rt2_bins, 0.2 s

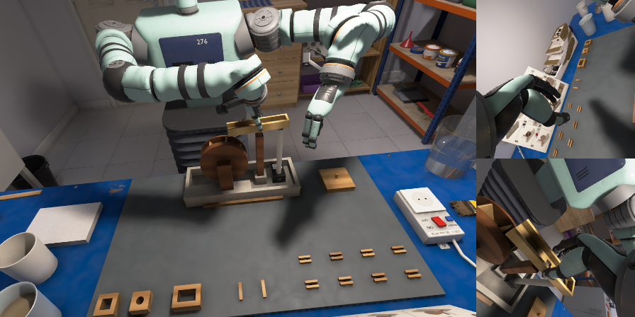R 337 174 255, 0 24 -97, -100 0 0, 28, tips 12 20 107, 20 61 107, 2 61 106. L 499 273 310, 0 0 -100, -82 57 0, 32, tips 12 -17 104, 18 -62 106, 4 -61 105. Base. Camera 933 106 650, -75 0 -66, 7 99 -7

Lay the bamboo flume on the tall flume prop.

0 128 128 125 122 126 121 213 128 128 128 128 128 128 128 128 128 128 128 128 128 128 128 152 128 128 128 128 128 128 128 128 128 128 128 128
